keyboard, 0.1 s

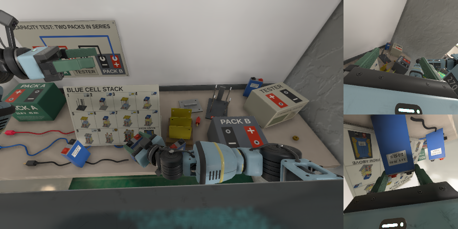R -150 504 298, -73 35 59, -63 0 -78, 69. L -207 179 350, 93 7 35, 36 -23 -90, 110. Base. Camera 634, 0 75 66, 100 0 0

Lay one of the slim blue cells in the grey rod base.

R> r6 x9
